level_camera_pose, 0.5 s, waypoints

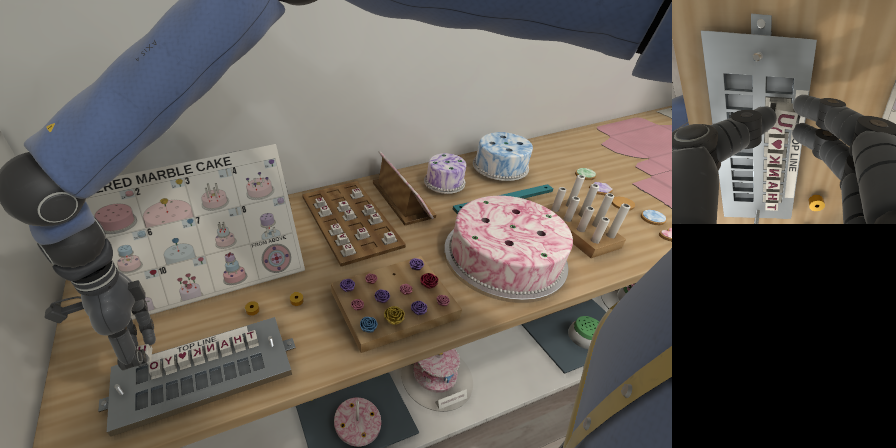R -372 627 430, 0 100 2, -35 -2 94, 15, tips 0 -19 176, 15 18 177, -15 20 178. Camera 1563, -2 64 77, 100 3 0
R407657357500600502465498594015t500500500i500500500m500500500

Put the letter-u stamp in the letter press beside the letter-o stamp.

R403664354499600502457498590001t500503499i500499500m500494498
